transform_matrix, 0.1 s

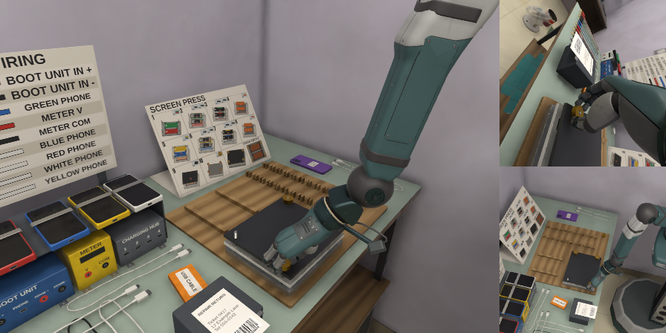R 423 359 83, 40 -11 -91, 27 96 0, 21, tips 15 28 124, 25 63 125, 6 64 125. Base. Camera 82 735 563, 68 -57 -46, -63 -77 1
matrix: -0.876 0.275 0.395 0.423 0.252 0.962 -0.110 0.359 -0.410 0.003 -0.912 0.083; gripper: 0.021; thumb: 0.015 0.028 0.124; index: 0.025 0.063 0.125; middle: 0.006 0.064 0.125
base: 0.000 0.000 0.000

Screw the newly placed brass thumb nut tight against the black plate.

matrix: -0.877 0.283 0.389 0.424 0.259 0.959 -0.113 0.359 -0.405 0.001 -0.914 0.084; gripper: 0.006; thumb: 0.018 0.058 0.113; index: 0.021 0.048 0.120; middle: 0.005 0.049 0.118
